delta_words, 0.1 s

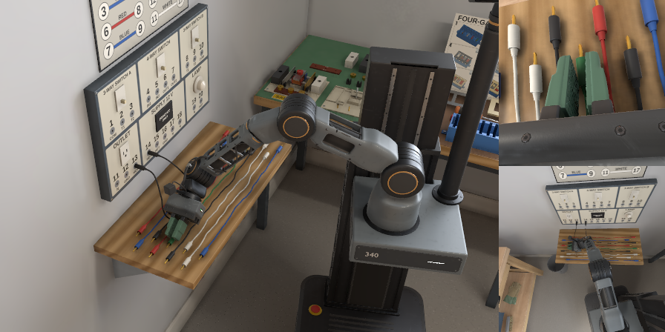R -176 1191 1215, -36 53 -77, -90 2 43, 11. Base. Camera 1213, 2 62 79, 100 -3 0

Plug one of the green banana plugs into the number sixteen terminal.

R right 1 down 1 near 1 tipaway 0 close 11 B500500500
